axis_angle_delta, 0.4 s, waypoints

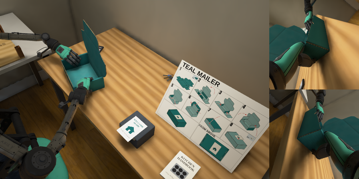R 522 -64 21, 52 20 -83, 18 92 34, 4, tips 11 38 122, 21 55 123, 4 59 124, -12 64 121, -28 72 109. L 544 187 20, 48 -28 -83, -4 94 -34, 3, tips 8 -44 122, 21 -60 123, 5 -66 124, -13 -71 122, -29 -83 109. Base. Camera 277 -841 848, 40 56 -73, 82 -57 0

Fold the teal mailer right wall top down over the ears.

right position: 0.0 0.3 0.2; rotation: 0.02 -1.00 0.00 0.7; gripper: 0.0; thumb: 0.9 3.3 -1.7; index: -0.1 -1.4 -0.6; middle: 0.1 -0.8 -0.4; ring: 0.0 -0.4 -0.1; little: 0.0 -0.3 0.0
left position: 0.1 0.0 -0.2; rotation: -0.95 -0.20 0.22 1.4; gripper: 0.0; thumb: 1.2 -3.4 -2.0; index: -0.1 1.1 -0.4; middle: 0.0 0.4 -0.1; ring: 0.1 0.6 -0.2; little: -0.1 0.6 0.1
base: 0.0 0.0 0.0
